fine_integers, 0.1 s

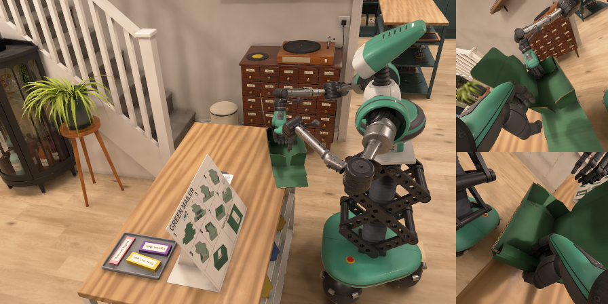R 486 -118 841, 2 -19 -98, -12 98 -19, 35, tips 15 24 125, 21 72 125, 4 75 125, -12 74 122, -27 70 109. L 427 162 960, 5 -13 -99, -43 89 -13, 40, tips 15 -19 124, 21 -74 125, 4 -75 126, -12 -75 122, -28 -77 109. Base. Camera 248 1603 1884, 25 -80 -55, -96 -26 -6
48554,-11845,84134,-1871,31154,-2960,3523,1482,2354,12485,2139,7242,12536,429,7512,12539,-1214,7446,12166,-2704,7008,10888,42685,16166,96012,-6944,30381,-2087,4011,1518,-1935,12393,2107,-7432,12526,412,-7460,12550,-1222,-7465,12186,-2774,-7684,10906,0,0,0

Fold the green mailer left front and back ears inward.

48570,-11865,84092,-1861,31159,-2967,3325,1565,2534,12453,2135,7168,12560,426,7442,12531,-1209,7423,12166,-2710,6988,10887,42841,14421,94773,-5076,29840,-595,4041,1536,-1946,12376,2105,-7478,12499,416,-7444,12603,-1225,-7452,12186,-2767,-7647,10903,3,1,1
